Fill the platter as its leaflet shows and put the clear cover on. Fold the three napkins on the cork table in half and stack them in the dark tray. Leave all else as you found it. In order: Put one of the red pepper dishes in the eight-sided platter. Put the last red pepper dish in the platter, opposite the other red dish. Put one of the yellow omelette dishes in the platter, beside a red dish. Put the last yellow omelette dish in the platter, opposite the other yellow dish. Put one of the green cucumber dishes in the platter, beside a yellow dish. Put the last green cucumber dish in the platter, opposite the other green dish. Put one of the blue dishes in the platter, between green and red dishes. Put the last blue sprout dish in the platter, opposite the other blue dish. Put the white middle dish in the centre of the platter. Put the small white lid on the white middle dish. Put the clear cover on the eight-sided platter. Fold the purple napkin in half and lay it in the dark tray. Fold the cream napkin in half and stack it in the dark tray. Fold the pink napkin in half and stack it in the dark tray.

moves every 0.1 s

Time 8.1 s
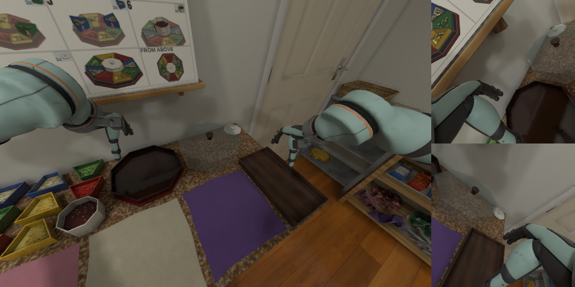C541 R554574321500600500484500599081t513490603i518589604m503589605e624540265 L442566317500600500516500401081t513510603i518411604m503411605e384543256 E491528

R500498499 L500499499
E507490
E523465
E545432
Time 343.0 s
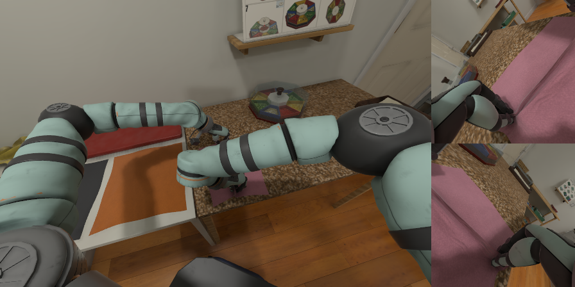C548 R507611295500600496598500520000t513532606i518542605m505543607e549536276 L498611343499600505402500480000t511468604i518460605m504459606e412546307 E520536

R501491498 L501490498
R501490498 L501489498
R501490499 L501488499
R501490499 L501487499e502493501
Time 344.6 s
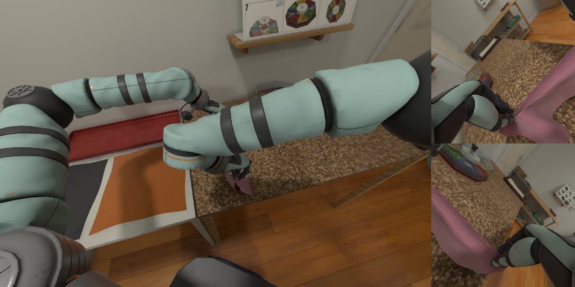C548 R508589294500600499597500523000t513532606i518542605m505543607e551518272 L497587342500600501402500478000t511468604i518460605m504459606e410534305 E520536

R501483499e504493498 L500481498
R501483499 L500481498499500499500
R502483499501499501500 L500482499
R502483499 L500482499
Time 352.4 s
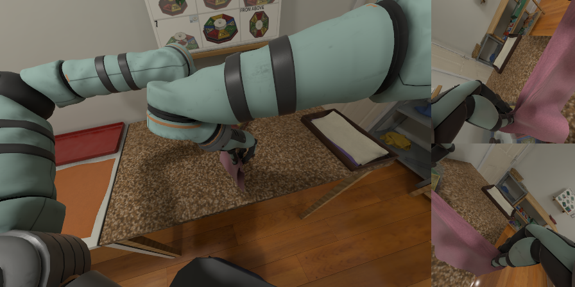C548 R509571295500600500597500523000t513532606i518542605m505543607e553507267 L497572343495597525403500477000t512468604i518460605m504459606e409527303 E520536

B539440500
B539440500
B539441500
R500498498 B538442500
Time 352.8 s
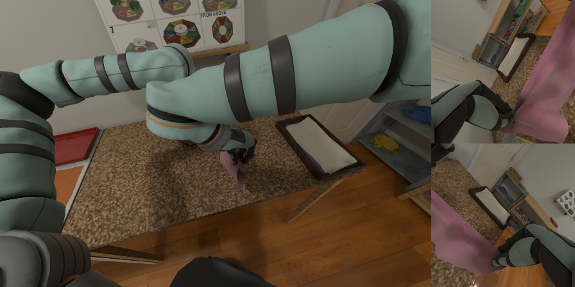C548 R509571295500600500597500523000t513532606i518542605m505543607e553507267 L497572343494597525403500477000t512468604i518460605m504459606e408527303 E520536

B537443500
B536446501
B534449501
B532451500
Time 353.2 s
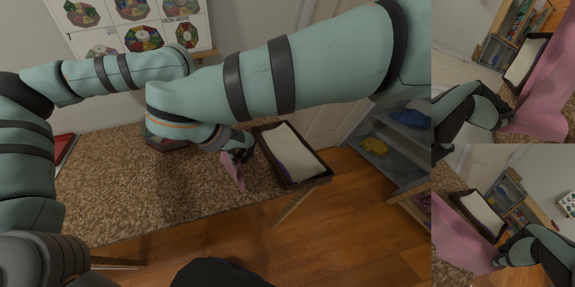C548 R509571295500600500597500523000t513532606i518542605m505543607e552507267 L497572343494597524403500477000t512468604i518460605m504459606e407527302 E520536

B529455500
L500498499501500500500 B527459500
B525462500
B522467500
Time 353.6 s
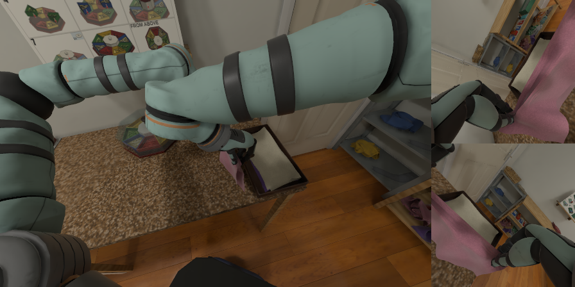C548 R509571295500600500597500523000t513532606i518542605m505543607e552507267 L497571343494597525403500477000t512468604i518460605m504459606e408527302 E520536

B518472500
B515477500
B512482500
B508488500
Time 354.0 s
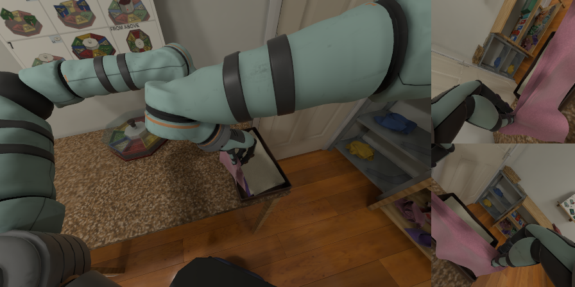C548 R508571295500600500597500523000t513532606i518542605m505543607e553507267 L497571343494597525403500477000t512468604i518460605m504459606e408527303 E520536

B504493500
hold
hold
hold
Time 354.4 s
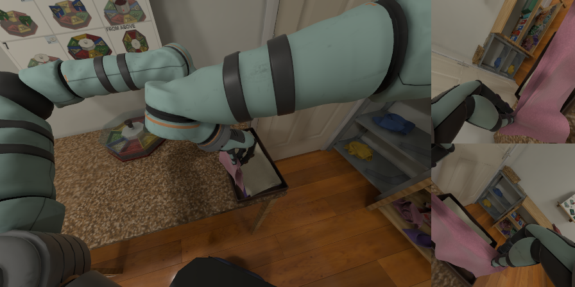C548 R509571295500600500597500523000t513532606i518542605m505543607e553507267 L497571343494597525403500477000t512468604i518460605m504459606e408527303 E520536

L501499499
hold
hold
hold
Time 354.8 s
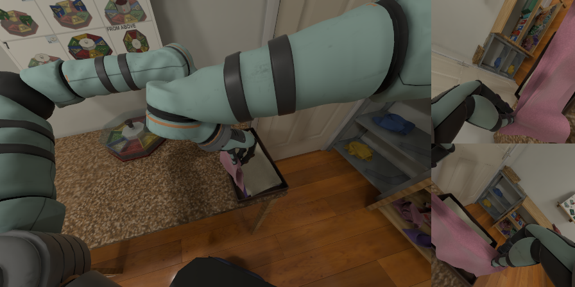C548 R509571295500600500597500523000t513532606i518542605m505543607e553507267 L497572343494597525403500477000t512468604i518460605m504459606e408527303 E520536

hold
hold
hold
hold
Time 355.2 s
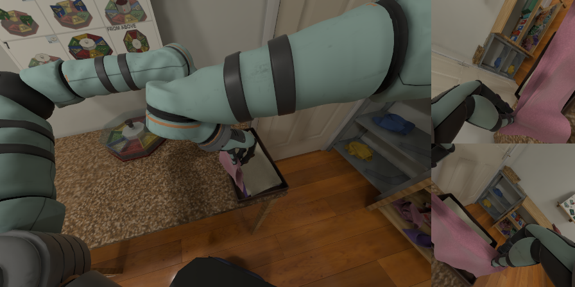C548 R509571295500600500597500523000t513532606i518542605m505543607e553507267 L497572343495597525403500477000t512468604i518460605m504459606e408527303 E520536

hold
hold
hold
hold
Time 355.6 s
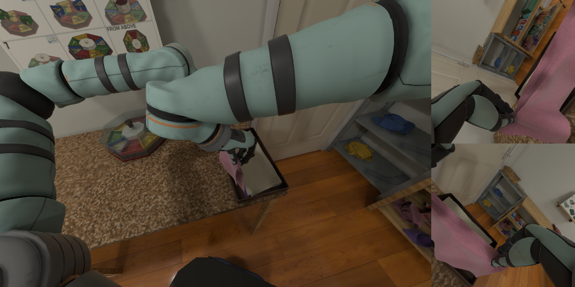C548 R509571295500600500597500523000t513532606i518542605m505543607e553507267 L497572343494597525403500477000t512468604i518460605m504459606e408527303 E520536

hold
hold
hold
hold
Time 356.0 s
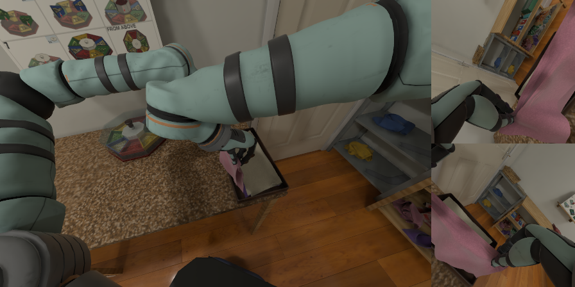C548 R509571295500600500597500523000t513532606i518542605m505543607e553507267 L497572343494597525403500477000t512468604i518460605m504459606e408527303 E520536

hold
hold
hold
hold
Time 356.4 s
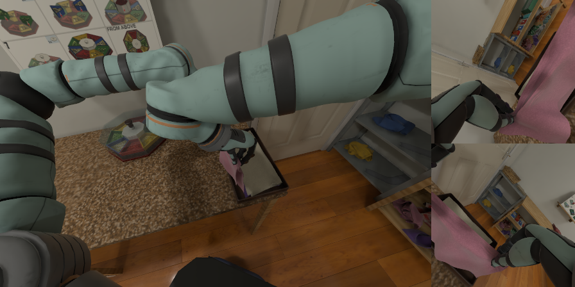C548 R509571295500600500597500523000t513532606i518542605m505543607e553507267 L497572343494597525403500477000t512468604i518460605m504459606e408527303 E520536

hold
hold
hold
R502500499 L502499499
R503501499 L503501499
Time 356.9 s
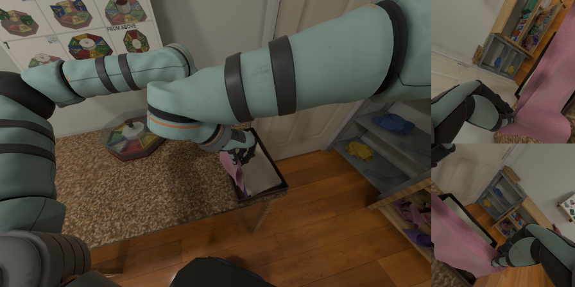C548 R509571295500600500597500523000t513532606i518542605m505543607e553507267 L498572343495597525403500477000t512468604i518460605m504459606e408527303 E520536

R504503499 L504503500
R505505500 L506504500
R506506500 L507506500
R506508500 L507508500
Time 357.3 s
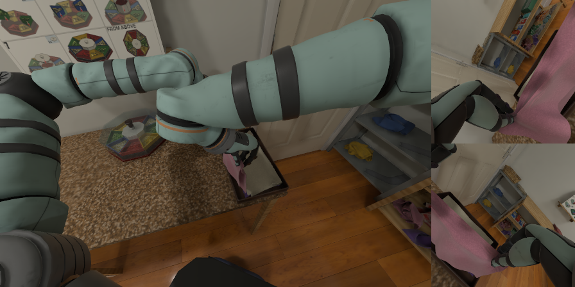C548 R511574296500600500597500523000t513532606i518542605m505543607e555509268 L500574343494597525403500477000t512468604i518460605m504459606e410528304 E520536

R505509499 L506508500
R504508499 L504507500
R504507499 L503507500
R504507499 L504507499
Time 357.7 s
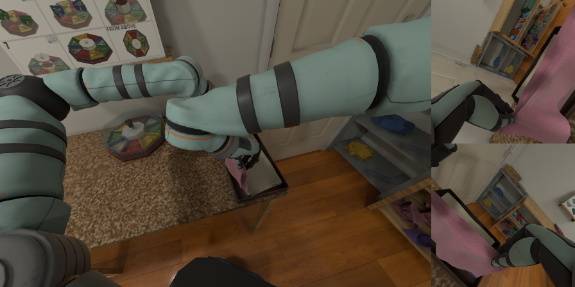C548 R513578296500600500597500523000t513532606i518542605m505543607e556511269 L502579344494597525403500477000t512468604i518460605m504459606e412530306 E520536

R505506499 L505506500
R506506500500500501500 L506506500500500501500
R507505500 L507505500
R507504500500500501500 L507504501
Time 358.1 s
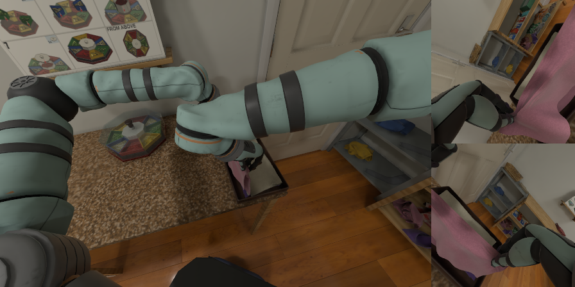C548 R515581297499600500597501523000t513532606i518542605m505543607e558513270 L504582344494597525403499477000t512468604i518460605m504459606e414531307 E520536

R506505499 L506505500500500501500
R505506499500500501500 L505506499
R504507499 L504506500
R503507499500500501500 L503507500500500501500
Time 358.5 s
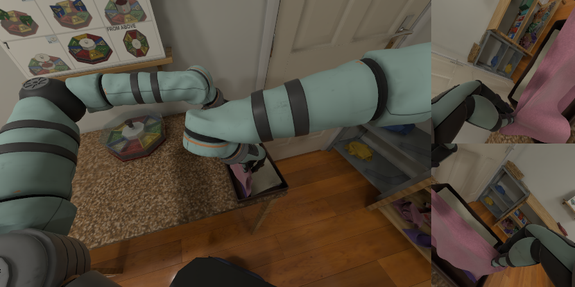C548 R517585297498600499597502523000t513532606i518542605m505543607e560516271 L506585345492597524403498477000t512468604i518460605m504459606e417533309 E520536

R503508499499500502500 L502508499500500502500
R504508499 L503508499500499502500
R505508499500500503500 L505508500500499502500
R507509500500500504500 L507508500500500503500
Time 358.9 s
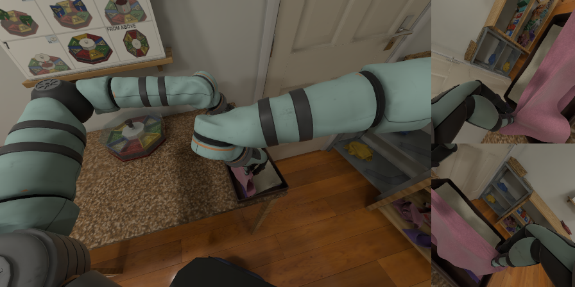C548 R518589297494600498597506523000t513532606i518542605m505543607e563519272 L508590345489597524403495476000t512468604i518460605m504459606e419535310 E520536

R508509500499500504500 L508508501500499504500
R509508500499500504500 L509508501499499504500
R510507500499500504500e517514501 L509508500499499504500
R510508501499500505500e518513500 L509508501500499505500
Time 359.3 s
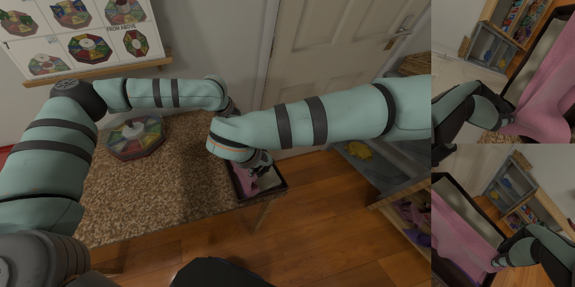C548 R522593298488599497597513523000t513532606i518542605m505543607e570524272 L511594346483596522404488475000t512468604i518460605m504459606e425536312 E520536

R510508501499500505500e517511499 L510507501500499505500
R511507500499501505500e519512498 L510507501499499505500
R511507500499500505500 L511506501499498505500
R511507501499500506500 L511507501499498505500
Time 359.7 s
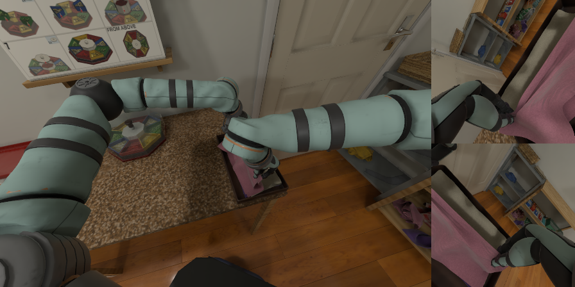C548 R526598299480598495595521522000t513532606i518542605m505543607e577529272 L515598347475595519406480473000t512468604i518460605m504459606e434537314 E520536

R511507501499500506500 L511507501499499506500
R511507501499500506500 L511506502499499506500
R510506501499500507500 L510506502499498507500
R510506501499500507500 L509506501500498507500
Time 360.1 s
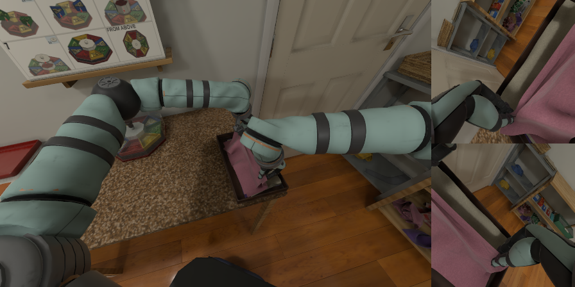C548 R530601300470595493593531522000t513532606i518542605m505543607e586533269 L519602348465592516409470471000t512468604i518460605m504459606e443538315 E520536

R509505501499500506500 L509504500500499505500
R507503500499500505500 L507503500500499504500
R504502499499500504500 L504501500500499503500
R502500499 L502500499500500502500
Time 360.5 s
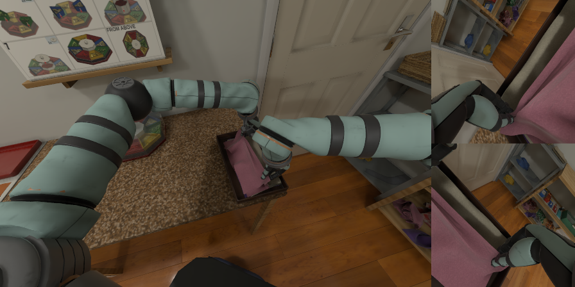C548 R532603301464593492590537521000t513532606i518542605m505543607e591537267 L522603348459590515411465470000t512468604i518460605m504459606e450538315 E520536

R501499499 L500499499500500501500
R500499499
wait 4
L499499500
hold
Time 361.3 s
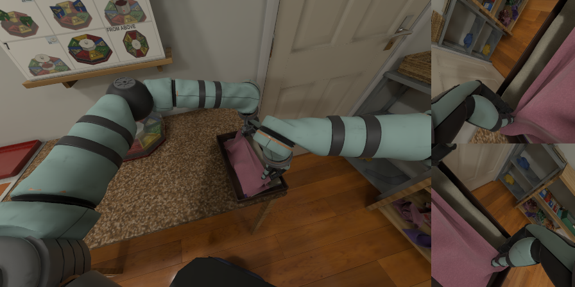C548 R533603301464593492590537521000t513532606i518542605m505543607e591537267 L522603349459590515412464470000t512468604i518460605m504459606e450539315 E520536

hold
L500498499
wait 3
R501498499500500501500 L501498499500500501500
R503498500 L502498500
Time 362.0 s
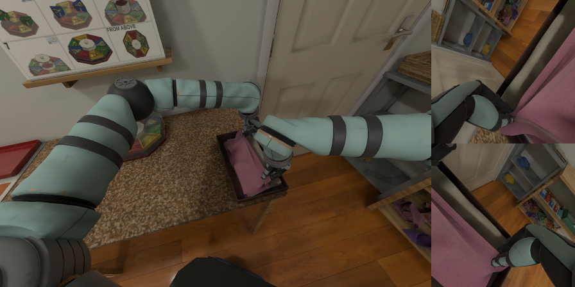C548 R533603301463592491590538521000t513532606i518542605m505543607e592537267 L522603349458589515412464470000t512468604i518460605m504459606e451539315 E520536

R505499500499500501500 L503498500500500501500
R505499500499500502500 L504498500500499501500
R506498500500500502500 L505498500500499502500
R507498500500500502500 L505498500500500502500
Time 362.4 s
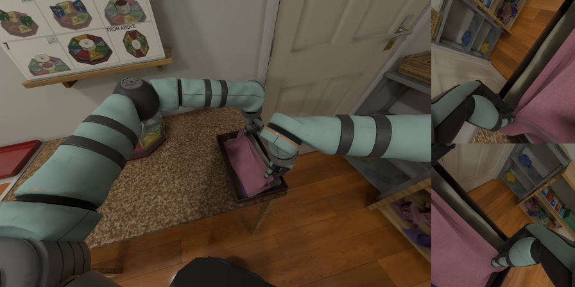C548 R535603301461591491589540521000t513532606i518542605m505543607e594538265 L524603349456589514413461469000t512468604i518460605m504459606e454539315 E520536

R506499500500500502500 L505498500500500502500
R506499500500500502500 L505498500500500502500
R506498500499500502500 L504498500500500502500
R504498500 L503498500500499501500
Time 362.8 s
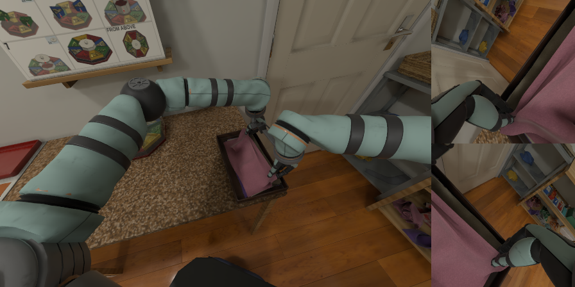C548 R538603302458590490588543520000t513532606i518542605m505543607e597538264 L526603350453587514414459469000t512468604i518460605m504459606e458539314 E520536

R503498500500500501500 L502498500500499501500
R502498499 L501498500
R501499499
L500499499
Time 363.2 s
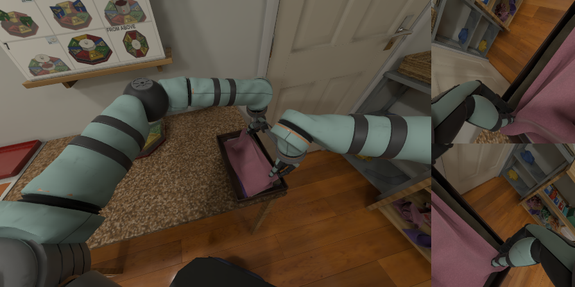C548 R539603302457590490588544520000t513532606i518542605m505543607e598538263 L527603350452587513415458468000t512468604i518460605m504459606e460539314 E520536

hold
R500498499
hold
L499498499499500500500
Rt501520493i499490496m499494496 Lt503486495i499507497m500503497
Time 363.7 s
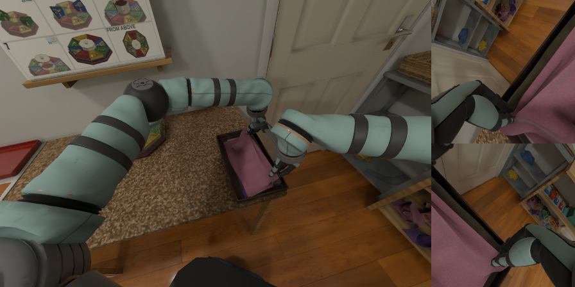C548 R539603302457590490588544520000t513532606i518542605m505543607e598538263 L527603350452587512415458469000t512468604i518460605m504459606e460539314 E520536

Rt500504497i500503499m499505498 Lt502499499i499495500m500493499
Rt500492498i500512500m499513499 Lt501508500i500486501m500486499
Rt500490498i499516500m499512499 Lt501510501i499483501m500486500
Rt500488499i499513499m499508499 Lt500510501i499487500m500491500
